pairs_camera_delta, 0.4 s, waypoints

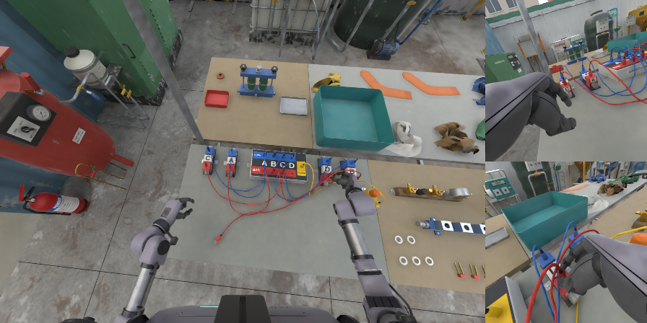R 458 72 820, -42 -21 88, 87 -38 32, 3, tips 14 33 124, 21 58 126, 5 45 63, -12 43 56, -28 40 51. L -240 205 755, 40 10 91, -6 99 -9, 12, tips 15 -27 125, 22 -65 125, 5 -44 74, -11 -40 66, -27 -38 60. Base. Head 0 69. Camera 893, 0 -36 -93

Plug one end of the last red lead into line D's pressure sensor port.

R: position x=-2 y=+2 z=+8 rotation rx=-1.0 ry=-0.2 rz=+0.2 grip=-3 thumb thumb_x=+3 thumb_y=+9 thumb_z=-2 index index_x=-1 index_y=-10 index_z=-3 middle middle_x=+0 middle_y=+0 middle_z=+0 ring ring_x=+0 ring_y=+0 ring_z=+0 little little_x=+0 little_y=+0 little_z=+0 | L: position x=+0 y=+0 z=+0 thumb thumb_x=+0 thumb_y=+0 thumb_z=+0 index index_x=+0 index_y=+1 index_z=+0 middle middle_x=+0 middle_y=+0 middle_z=+0 ring ring_x=+0 ring_y=+0 ring_z=+0 little little_x=+0 little_y=+0 little_z=+0 | base forward=+0 left=+0 turn_left=+0.0
